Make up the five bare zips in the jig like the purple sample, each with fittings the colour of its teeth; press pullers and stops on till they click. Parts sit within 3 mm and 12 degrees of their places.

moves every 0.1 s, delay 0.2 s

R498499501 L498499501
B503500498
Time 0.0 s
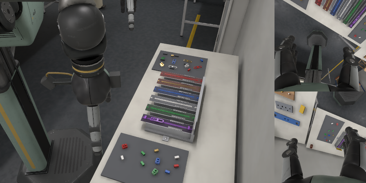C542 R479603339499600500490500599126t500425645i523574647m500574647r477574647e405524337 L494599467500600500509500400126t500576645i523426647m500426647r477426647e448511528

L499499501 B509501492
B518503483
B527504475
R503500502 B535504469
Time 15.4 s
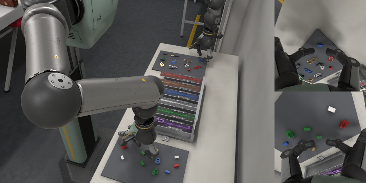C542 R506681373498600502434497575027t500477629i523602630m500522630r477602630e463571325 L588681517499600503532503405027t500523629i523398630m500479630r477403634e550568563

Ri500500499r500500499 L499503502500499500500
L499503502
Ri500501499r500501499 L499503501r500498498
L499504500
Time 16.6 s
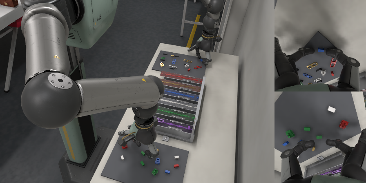C542 R506681373498600502434497575027t500477629i523603629m500522630r477603629e463571325 L588686518499600503533503406027t500523629i523397629m500479630r477399631e551570562

hold
hold
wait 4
R499501500
R499502500 Lt500500501
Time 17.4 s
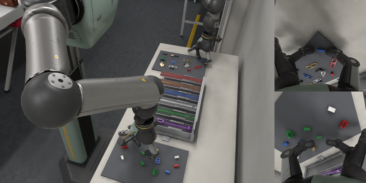C542 R506681373498600502434497575027t500477629i523603629m500522630r477603629e463571325 L588686518499600503533503406027t500523629i523397629m500479630r477399631e551571562

R499503500
R499504500
R499504500
R499503500
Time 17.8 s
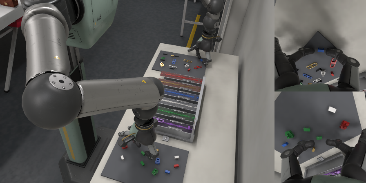C542 R506683373498600502434497575027t500477629i523603629m500522630r477603629e463572325 L588686518499600503533503406027t500523629i523397629m500479630r477399631e551571562

R499503500
R499504500
R499504500
R499504500 Lt500501500
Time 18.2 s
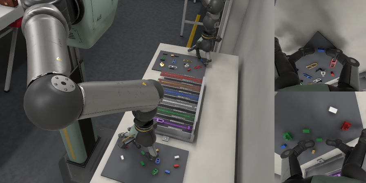C542 R506684373498600502434497575027t500477629i523603629m500522630r477603629e464573325 L588686518499600503533503406027t500523629i523397629m500479630r477399631e551571562

R499504501
R499503501
R500503500
R499503500
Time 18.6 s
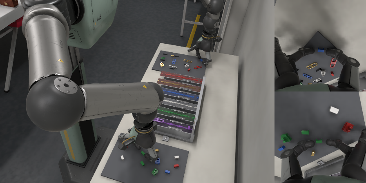C542 R506686373498600502434497575027t500477629i523603629m500522630r477603629e464574325 L588686518499600503533503406027t500523629i523397629m500479630r477399631e551571562

R499502500
R499499500
Rt500500501
hold
hold
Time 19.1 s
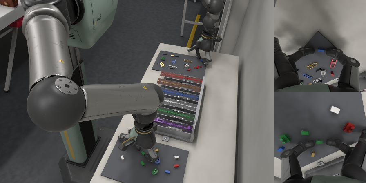C542 R506687373498600502434497575027t500477629i523603629m500522630r477603629e465574325 L588686518499600503533503406027t500523629i523397629m500479630r477399631e551571562

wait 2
R498498500 L499497500
R498496500t500501500m500499500 L499496500t500499500m500501500r500498498
R499496500t500505500m500496500 L500496500t500495500m500504500
L499497501
Rm500496500 L499498501m500504500
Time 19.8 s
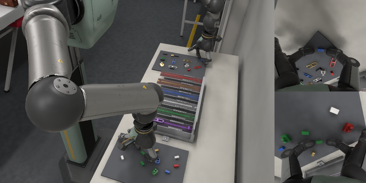C542 R505686372498600502434497575026t500478629i523603629m500521630r477603629e464574325 L588686518499600503533503406026t500523629i523397629m500479630r477400631e551570563

R499499501t500503500m500496500 Lt500497500m500504500
Rt500503500m500496500 Lt500497500m500504500
Rt500503500m500496501 Lt500497500m500504501
R499499500t500503500m500496501 Lt500496500m500504501
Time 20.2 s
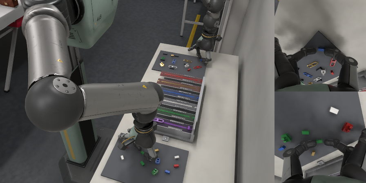C542 R505686373498600502434497575017t500482629i523603629m500516630r477603629e464574325 L589685518499600503533503406017t500518629i523397629m500484630r477400632e551570563

R499498500t500504500m500495500 L499498500t500496500m500505500
Rt500499499m500499499 Lt500499500m500501500
R499498500t500501499i500498502m500497498r500498502 L499498500t500500499i500502502m500503498r500498499
Ri500494505r500494505 L499498500t500500498i500505504r500501500
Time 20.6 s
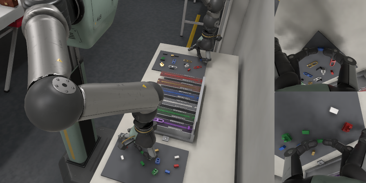C542 R505685373498600502434497575010t500485630i523603629m500513631r477603629e464574325 L589685518499600503533503406010t500515630i523397629m500487631r477400632e551570563

Rt500502499m500497499 Lt500498498i500506505m500504498r500502502
R499498501 L499498500i500506505r500506504
Ri500495504r500495504 L499498500i500505504r500506505
Ri500495504r500495504 Li500506504
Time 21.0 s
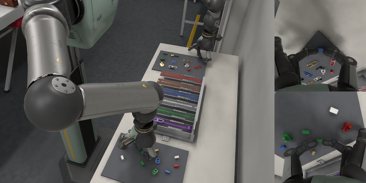C542 R505685372498600502434497575010t500484629i523597633m500512630r477598633e464573325 L589684518499600503533503406010t500516629i523402633m500488630r477401632e551570563

Li500505503r500504503
Ri500498501r500498501 Lr500502501
hold
Lr500501501
Ri500499501r500499501
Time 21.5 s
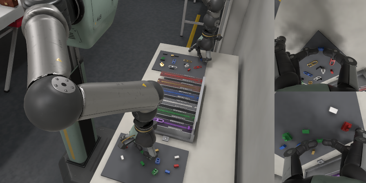C542 R505685373498600502434497575010t500484629i523592637m500512631r477592637e464573325 L589684518499600503533503406010t500516629i523409637m500489630r477408637e551570563

hold
L498499501r500500499
hold
hold
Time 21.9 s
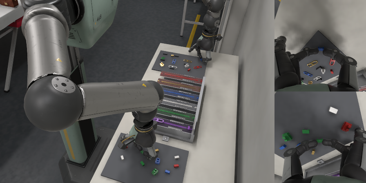C542 R505685373498600502434497575010t500484629i523592638m500512631r477592638e464573325 L589684518499600503533503406009t500515629i523409638m500489630r477409638e551570563

Ri500501499m500496498r500501499 Lr500500501
hold
L499497500
Ri500499500r500499500 L499493500r500498498
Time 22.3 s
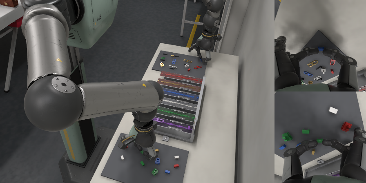C542 R505685373498600502434497575010t500484629i523591638m500512631r477591638e464573325 L588684518499600503533503406009t500515628i523409638m500489630r477407637e550570563

L499487499r500496497
R499499500 L498481498
L495476489500503500500m500502500
L499500500500500500500t500499501i500488491m500500501r500491492
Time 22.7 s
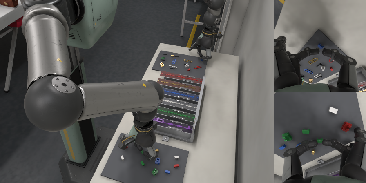C542 R505685373498600502434497575010t500484629i523590638m500512631r477590638e464573325 L588680518499600503533503406006t500514628i523409638m500491629r477407638e550568564

Lt500496501m500503501
Lm500504501
Lt500495500
Lt500495500i500499499
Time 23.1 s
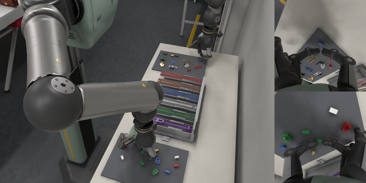C542 R505685373498600502434497575010t500484629i523590638m500512631r477590638e464573325 L588679517499600503533503406002t500512629i523399631m500493630r477402633e550568564

hold
Lt500500499i500501501m500503498r500496496
Lt500499498i500504503m500505497r500498498
Li500505504r500500499
Lt500498499i500505504r500501500
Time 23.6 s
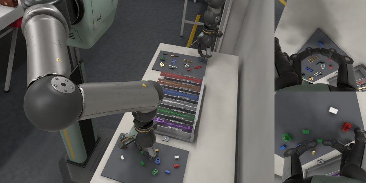C542 R505685373498600502434497575010t500484629i523590638m500512631r477590638e464573325 L588679517499600503533503406000t500509629i523398629m500494631r477402633e550568564

Li500504503m500504498r500498498
L499499501500502500500t500500499i500502502m500501499
L499498501500506500500t500506501i500498499m500494500r500493494
L499498501500513500500t500512501i500495496m500486500r500494495
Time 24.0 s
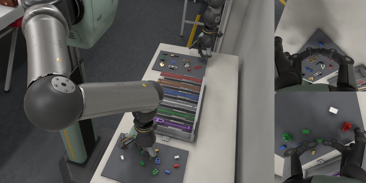C542 R505685373498600502434497575010t500484629i523590638m500512631r477590638e464573325 L588679517499600503533503406000t500509629i523403633m500495631r477407637e550568564

L500498502500520500500t500513502i500495496m500485500r500495496
L501499502500526500500t500509500
L501501501500530500500i500498498m500494500r500496497e501504499
L500503501500528500500r500496497
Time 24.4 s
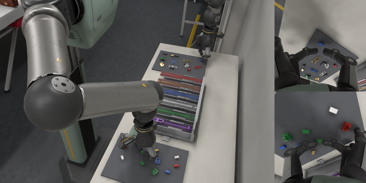C542 R505685373498600502434497575010t500484629i523590638m500512631r477590638e464573325 L588679518499600504514504401016t500518630i523400631m500485630r477404635e550567564

L499504502499524500500r500496497
L499503501499518500500r500496496
L499501500500510500500
L499500500500505500500
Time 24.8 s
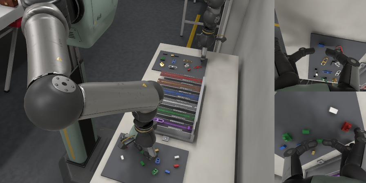C542 R505685373498600502434497575010t500484629i523590638m500512631r477590638e464573325 L589680519501600503470503405026t500523629i523398629m500479631r477400632e549568565

hold
hold
hold
L500503500
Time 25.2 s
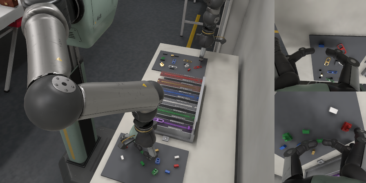C542 R505685373498600502434497575010t500484629i523590638m500512631r477590638e464573325 L589681519501600503463503407027t500523629i523398629m500479631r477398629e550568565

L501506500500499499500t500498500m500502500
L500508500t500494500m500505500
L499507500t500495500
L499505500t500496500m500505500e502509499
L499502500t500497500m500505500e501508500
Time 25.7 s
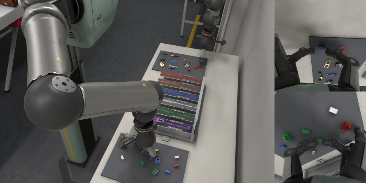C542 R505685373498600502434497575010t500484629i523590638m500512631r477590638e464573325 L589683518502600503464503407023t500521629i523398629m500481631r477398629e550569564

Lt500497500m500505500e500505500
L499499500t500497500m500505500
Lt500496499m500505500
L499498500t500500499m500501499
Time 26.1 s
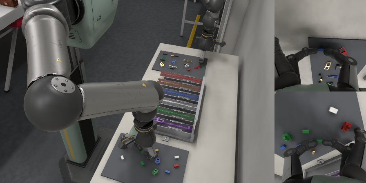C542 R506685373498600502434497575010t500484629i523590638m500512631r477590638e463573325 L589685518502600503464504407013t500517629i523398629m500487631r477398629e550571565

Lt500499498i500503503m500503498r500503503
Li500504504r500504504
L499498500t500498499i500505505m500504499r500506505
Li500506505r500506505
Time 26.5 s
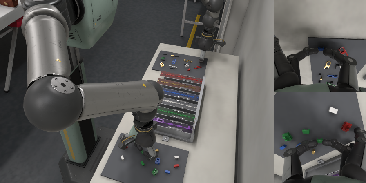C542 R506685373498600502434497575010t500484629i523590638m500512631r477590638e463573325 L589685518502600503464504407010t500516629i523399630m500488630r477399630e550571565

Li500503502r500504503
L499498501r500504503
hold
hold
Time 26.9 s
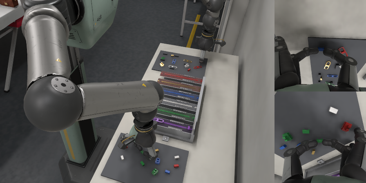C542 R505685373498600502434497575010t500484629i523590638m500512631r477590638e463573325 L589684518502600503464504407010t500516629i523405636m500489631r477404635e550571565

hold
L499495500
L499490500
L498484498
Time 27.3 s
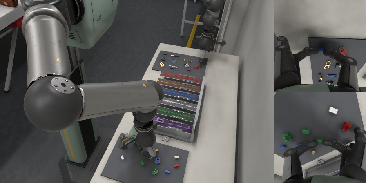C542 R505685373498600502434497575010t500484629i523590638m500512631r477590638e463573325 L589684519502600503464504407010t500516629i523408638m500489631r477407637e549571565

L497479494
L494474482501500500500
L490473468
L486481454501499500500
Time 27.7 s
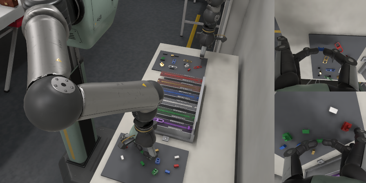C542 R505685373498600502434497575010t500484629i523590638m500512631r477590638e463573325 L589676517502600503464504407010t500516629i523408638m500489631r477407637e549568566

L483489445501499500500
L482496442502499500500
L483499442e518500449
L482499441501499500500e515500446
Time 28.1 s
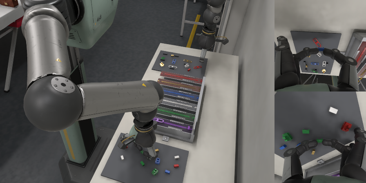C542 R505685372498600502434497575010t500484629i523590638m500512631r477590638e464573325 L582669492502600505465506406010t500516629i523408638m500489631r477407637e556565550

L482499442e511496444
L481500443500499499500i500496497m500504497r500501501e507494443
L483499443500499499500e503498443
L482500443501499500500e499503441
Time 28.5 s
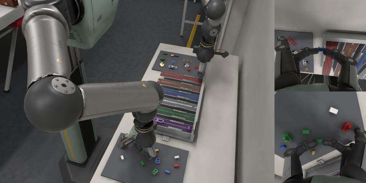C542 R505685372498600502434497575010t500484629i523590638m500512631r477590638e464573325 L575669469502600506466507406010t500516629i523408638m500489631r477407637e561565532

L483500446r500498499e494499441
L486501455500499499500e491496449
L489502466t500498499r500497498
L492503479
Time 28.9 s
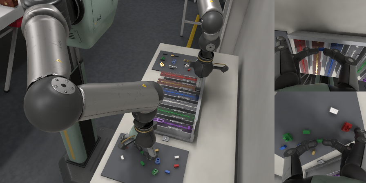C542 R505685372498600502434497575010t500484629i523590638m500512631r477590638e464573325 L568670444502600508468508406010t500516629i523407637m500489630r477406637e561564506

L496504489
L499503496
hold
L499499501
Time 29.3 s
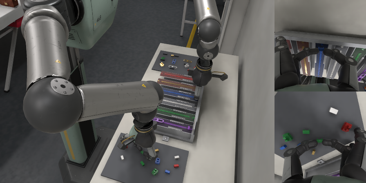C542 R505685372498600502434497575010t500484629i523590638m500512631r477590638e464573325 L565672435503600508469508405010t500517629i523407637m500489630r477404635e558564495

hold
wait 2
L500499502
L500499503
L500499503501500500500
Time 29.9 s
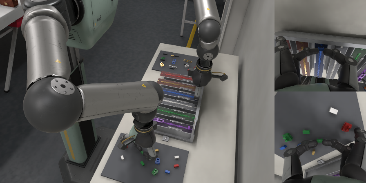C542 R505685372498600502434497575010t500484629i523590638m500512631r477590638e463573325 L565672435503600508468508405010t500517629i523407637m500489630r477404635e558565495

hold
hold
L497504501499500500500
L496509502
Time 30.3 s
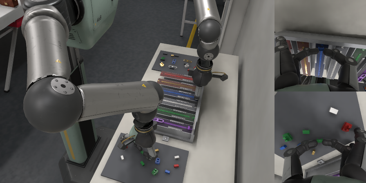C542 R505685372498600502434497575010t500484629i523590638m500512631r477590638e463573325 L565672436503600509468509406010t500517629i523407637m500489630r477404635e558565494

L497508502
L499505501
L499502500
L499501500
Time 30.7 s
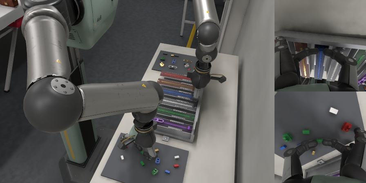C542 R505685372498600502434497575010t500484629i523590638m500512631r477590638e463573325 L564675436503600508468508405010t500517629i523407637m500489630r477404635e558566495

L499501500
L499501500
L499502500
L499503501
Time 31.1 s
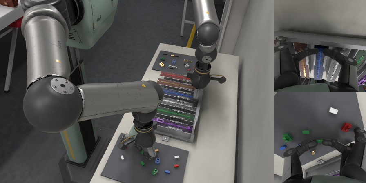C542 R505685372498600502434497575010t500484629i523590638m500512631r477590638e463573325 L564675435503600508469508405010t500516629i523407637m500488630r477404635e558567494

L499503501
L500503501
hold
L500502501
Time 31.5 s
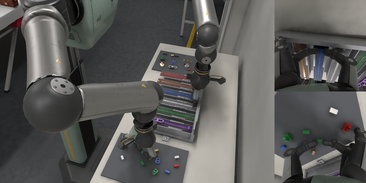C542 R505685372498600502434497575010t500484629i523590638m500512631r477590638e463573325 L564676435503600508468509405010t500516628i523406636m500488631r477404635e558567494

hold
hold
R500495501 L500501501t500499500m500503499
R500490501 L500500501t500500501i500499500m500501500
R500485502500501500500 L500499501t500501500m500499500
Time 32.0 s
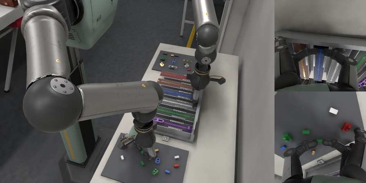C542 R505685372498600502434497575010t500484629i523590638m500512631r477590638e464573325 L564676435503600508468509406010t500516628i523406636m500488630r477404635e558567494

R502480504500502500500 L500498501
R510473510500507500500 L500494501t500502500i500501501m500498500
R520470516500513500500 L499489503t500502500i500503502m500498500
R530476524501518501500e534486512 L499485509499501500500t500506500i500497498m500494500r500497498
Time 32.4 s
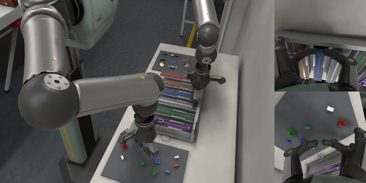C542 R506677373499600503436497577010t500484629i523590638m500512631r477590638e462571324 L564676435503600508468508405012t500516628i523405636m500487630r477404635e558567494

R537484530502523501500 L500484517499503500500t500506500i500494495m500493500r500495496
R541492533501525501500 L502487532499506500500i500492494m500494500r500495496
R542497534501526501500 L503490548499509500500
R542498533502526500500 L503494559499511501500i500496497r500497497
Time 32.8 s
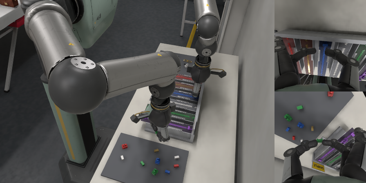C542 R521669384499600505462495593010t500484629i523590638m500512631r477590638e475566329 L564670440503600507465507407023t500521628i523402633m500481630r477402633e559563499

R542499533502527499500 L502497565499513501500
R540500531501526499500e534505527 L502499566499513501500r500497497
R537501529501524500500e532505528 L502501564499512502500i500499499
R532502524501520499500e525507525 L502507563500512502500i500498498
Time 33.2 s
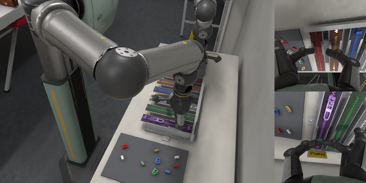C542 R540668398500600507502493600010t500484629i523590638m500512631r477590638e493568340 L566667466504600504449506414027t500523628i523399630m500479631r477401632e561558523

R525505519501516499500e519508520 L502514557500511501500e487515555
R514508511501510499500 L501522540499508500500r500496496
R507507505501505499500 L500526525500505500500
R502503501 L500521511501503500500
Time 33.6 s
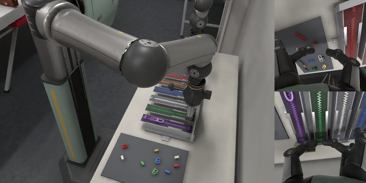C542 R553671409503600507531492595010t500484629i523590638m500512631r477590638e505572352 L568674494503600502434503425027t500523628i523399631m500479631r477400631e555563554

R499501498 L499513502
L499506500500500500500
hold
hold
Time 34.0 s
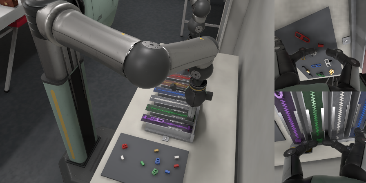C542 R554672409503600508532491594010t500484629i523590638m500512631r477590638e505572353 L568681497503600503432504427027t500523628i523399631m500479631r477400631e555566554

hold
hold
hold
L498499498
R498499499 L498499497
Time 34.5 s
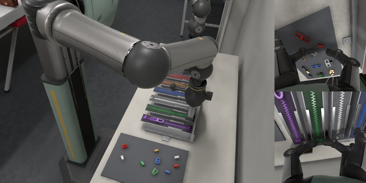C542 R554672409504600508532491594010t500484629i523590638m500512631r477590638e505572352 L568681497503600502432504426027t500523628i523399631m500479631r477400631e555566555

hold
hold
hold
R500502500 L500503501500498500500
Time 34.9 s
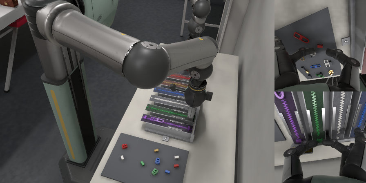C542 R554672409504600508532491594010t500484629i523590638m500512631r477590638e505572352 L568681496503600503432504426027t500523628i523399631m500479631r477400631e555566554

R500505499500499501500 L501507503500497500500t500498500i500498498m500502500r500498498
R499506499 L501508502t500495500m500505500
R499505499 L500507501
R499504499 L499504500m500505500r500497497
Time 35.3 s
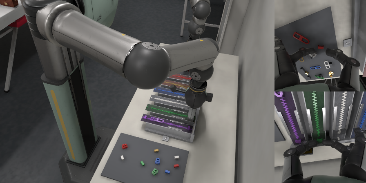C542 R554674409502600508531492595010t500484629i523590638m500512631r477590638e505573353 L568683497502600503434503425025t500523628i523399631m500480631r477400632e555567554

R499503500 L498502499t500497500m500505500e501506498
R498502499 Lt500497500m500505500e500507501
Lt500497500m500505500
R498501498 Lt500496500m500505500
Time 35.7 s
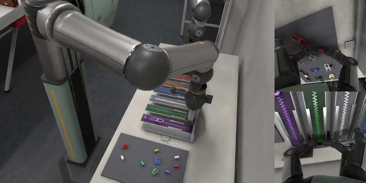C542 R554676408503600508531492595010t500484629i523590638m500512631r477590638e506574353 L568685497502600503434504425014t500518629i523400631m500487631r477401632e555570554

L499498500t500501500m500501500e501502500
R499501499 L499498500t500499499i500499499m500503498r500498498e500503501
R499502500 Li500501501r500500499e501502500
R499503500 L499498500t500498499i500502502m500504498r500501501
